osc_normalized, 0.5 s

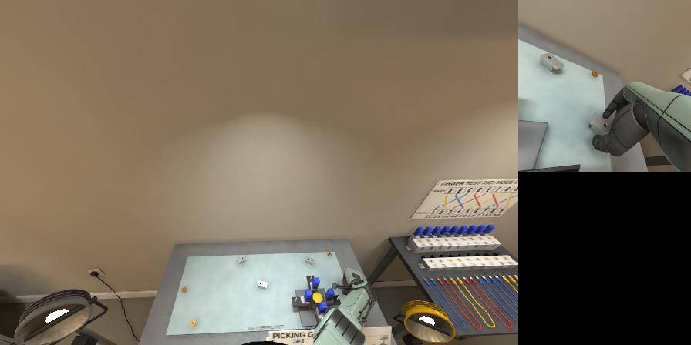R 568 -402 35, 0 0 -100, 94 -33 0, 24, tips 20 26 148, 20 87 149, 8 52 89, -13 48 80. Base. Camera 118 5 1070, 80 5 -60, 7 -100 0

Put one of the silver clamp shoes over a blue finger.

[0.000, 0.000, 0.000, 0.000, 0.000, 0.000, 0.68, 0.005, 0.026, -0.001, 0.001, -0.016, 0.000, 0.000, 0.000, 0.000, 0.000, 0.000, 0.000, 0.000, 0.000, 0.000]
